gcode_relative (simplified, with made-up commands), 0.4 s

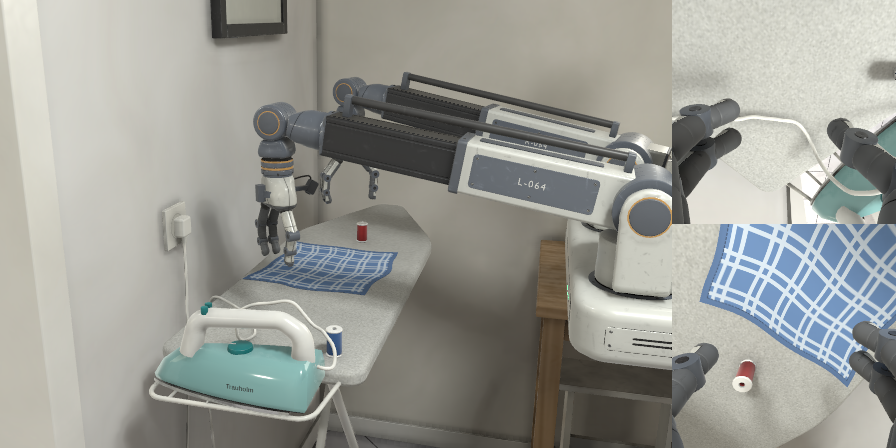R 650 -293 1035, 0 0 -100, 85 53 0, 95, tips 0 -56 146, 12 56 147, -12 56 147. L 671 135 1023, -1 1 -100, -72 70 2, 61, tips 0 40 145, 12 -39 146, -12 -39 146. Camera 209 1355 1451, 27 -92 -28, -96 -28 0

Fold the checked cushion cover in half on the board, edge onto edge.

T1 G91 G1 X12.1 Y-9.7 Z-27.2 A0.0 B-0.2 C-13.3 S81.2
T1 M100 (thumb) 0.0 4.9 0.0
T1 M100 (index) 0.0 -5.0 -0.1
T1 M100 (middle) 0.0 -5.0 -0.1
T2 G91 G1 X8.4 Y-83.4 Z-25.6 A0.0 B-0.1 C16.0 S62.2
